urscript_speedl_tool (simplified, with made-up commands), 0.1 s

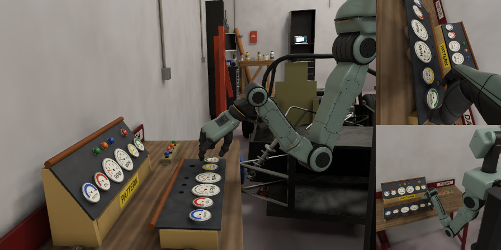R 68 368 1095, -21 88 42, -89 0 -45, 39, tips 19 16 149, 19 96 150, 8 52 89, -13 48 79. Base. Camera 450, -1 23 97, 100 5 0

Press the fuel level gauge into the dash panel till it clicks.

speedl(in_tool([-0.012, -0.072, -0.019, 0.00, 0.00, 0.00]), a=5)
rq_move(169)
set_thumb([0.000, 0.000, 0.000])
set_index([0.000, 0.000, 0.000])
set_middle([0.000, 0.000, 0.000])
set_ring([0.000, 0.000, 0.000])
set_base([0.000, 0.000, 0.00])
